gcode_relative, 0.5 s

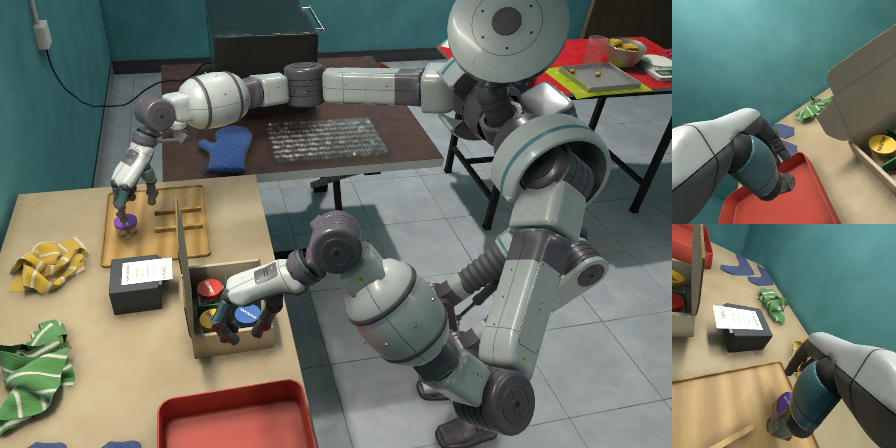R 986 -192 112, 2 -2 -100, 72 70 0, 48, tips 21 11 153, 21 105 154, 9 54 93. L 761 392 246, 17 1 -99, -99 0 -17, 22, tips 22 -37 153, 30 -79 154, 6 -80 155. Base. Camera 803 1108 1047, -21 -76 -62, -97 22 5

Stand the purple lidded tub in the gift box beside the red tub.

T1 G91 G1 X31.6 Y-20.5 Z-5.0 A0.1 B0.1 C-1.1 S48.2
T2 G91 G1 X0.0 Y0.0 Z0.0 A0.0 B0.0 C0.0 S21.6
